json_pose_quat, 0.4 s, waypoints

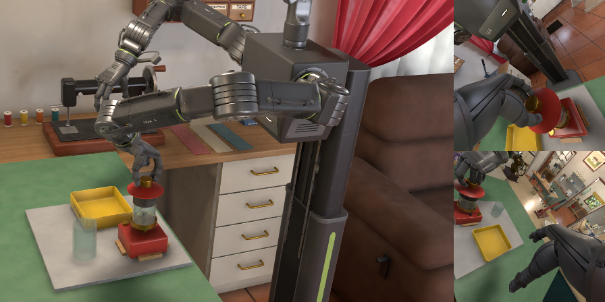R 472 -204 1145, 0 0 -100, 87 49 0, 81, tips 13 -11 103, 20 89 104, 5 90 105, -8 34 56, -18 33 50. L 467 86 1064, 0 -1 -100, 92 39 0, 37, tips 13 -14 105, 20 -64 106, 5 -64 105, -9 -34 56, -18 -33 50. Base. Camera 906 1367 1793, -41 -81 -42, -91 40 11
{"right": {"position": [0.472, -0.204, 1.145], "rotation": [0.001, 0.504, 0.864, 0.001], "gripper": 0.081, "thumb": [0.013, -0.011, 0.103], "index": [0.020, 0.089, 0.104], "middle": [0.005, 0.090, 0.105], "ring": [-0.008, 0.034, 0.056], "little": [-0.018, 0.033, 0.050]}, "left": {"position": [0.467, 0.086, 1.064], "rotation": [0.002, 0.551, 0.834, -0.002], "gripper": 0.037, "thumb": [0.013, -0.014, 0.105], "index": [0.020, -0.064, 0.106], "middle": [0.005, -0.064, 0.105], "ring": [-0.009, -0.034, 0.056], "little": [-0.018, -0.033, 0.050]}, "base": [0.000, 0.000, 0.000]}

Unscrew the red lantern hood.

{"right": {"position": [0.472, -0.203, 1.145], "rotation": [0.002, 0.504, 0.864, 0.001], "thumb": [0.013, -0.010, 0.103], "ring": [-0.008, 0.034, 0.055]}, "left": {"position": [0.466, 0.087, 1.064], "rotation": [0.001, 0.544, 0.839, -0.001], "gripper": 0.027, "thumb": [0.013, -0.019, 0.105], "index": [0.020, -0.058, 0.106], "middle": [0.005, -0.059, 0.105]}}
